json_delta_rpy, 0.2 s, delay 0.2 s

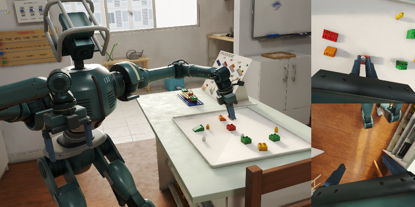R 343 -237 182, 0 0 -100, 0 100 0, 110. L 409 530 66, 15 20 -97, 80 -60 0, 15. Base. Camera 1091 -579 558, -70 65 -31, 69 72 -7

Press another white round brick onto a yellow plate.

{"left": {"position": {"x": -52.0, "y": 24.4, "z": 7.3}, "rotation": {"roll": 0.2, "pitch": 0.3, "yaw": 1.0}, "grip": 0.00}}
